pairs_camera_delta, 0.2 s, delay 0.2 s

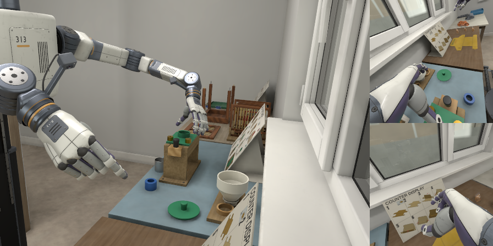R -129 76 545, 58 61 54, 49 26 -83, 40, tips 15 9 124, 15 85 125, 6 44 74, -10 40 66, -22 39 59. L 4 27 1177, -34 94 3, -46 -20 86, 96, tips 15 31 112, 21 -124 112, 4 -124 113, -13 -125 109, -29 -120 89. Base. Camera 585, 5 -96 -28

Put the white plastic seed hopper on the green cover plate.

R: position x=+0 y=+0 z=+0 grip=-1 thumb thumb_x=+0 thumb_y=+0 thumb_z=+0 index index_x=+0 index_y=+0 index_z=+0 middle middle_x=+0 middle_y=+0 middle_z=+0 ring ring_x=+0 ring_y=+0 ring_z=+0 little little_x=+0 little_y=+0 little_z=+0 | L: position x=+31 y=+9 z=-28 rotation rx=-6.3 ry=-30.0 rz=-0.3 thumb thumb_x=+0 thumb_y=+0 thumb_z=-1 index index_x=+0 index_y=+0 index_z=+0 middle middle_x=+0 middle_y=-1 middle_z=+0 ring ring_x=+0 ring_y=+1 ring_z=+0 little little_x=+0 little_y=+0 little_z=+0 | base forward=+0 left=+0 turn_left=+0.0
